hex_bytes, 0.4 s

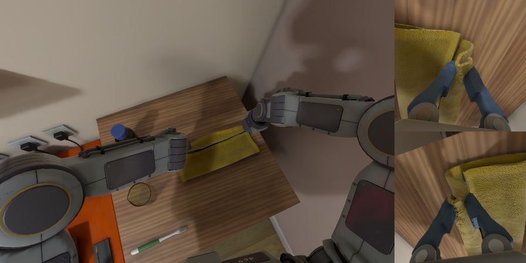R 188 574 252, -6 99 16, 35 17 -92, 4. L -67 575 153, -6 99 16, -35 -17 92, 3. Base. Camera 786, 0 93 37, 100 0 0

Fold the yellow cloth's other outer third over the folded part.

7EEA5E8BE9138197FEFFF7EB5A78B76FB8037FEFFF800800800
